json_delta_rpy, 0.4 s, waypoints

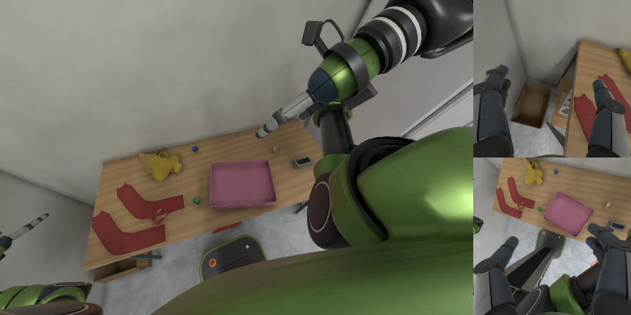R 277 -201 603, 35 26 -90, 32 -94 -15, 109, tips 0 -64 146, 12 62 147, -12 62 147. L 497 681 184, 79 3 -61, 10 -99 8, 126, tips 0 75 145, 12 -74 147, -12 -74 147. Base. Camera 97 -25 821, 51 -21 -83, -37 -93 0

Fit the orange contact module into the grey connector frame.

{"right": {"position": {"x": 90.7, "y": 57.9, "z": -83.6}, "rotation": {"roll": 18.0, "pitch": 2.6, "yaw": 11.2}, "grip": 0.60, "thumb": {"thumb_x": 0.0, "thumb_y": 18.1, "thumb_z": -0.3}, "index": {"index_x": 0.0, "index_y": -18.2, "index_z": -0.4}, "middle": {"middle_x": 0.0, "middle_y": -18.2, "middle_z": -0.4}}, "left": {"position": {"x": 1.2, "y": 0.0, "z": -0.4}}}
